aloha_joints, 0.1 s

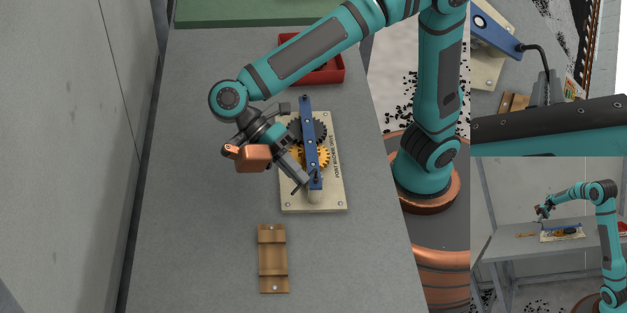R joints -33 8 100 55 100 -29, 455 474 128, -73 48 -48, -41 26 88, 5. Camera 469 1198 971, 11 -67 -73, -99 -13 -4
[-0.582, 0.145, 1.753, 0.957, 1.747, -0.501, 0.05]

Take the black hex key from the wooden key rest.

[-0.575, 0.129, 1.775, 0.973, 1.708, -0.484, 0.00]
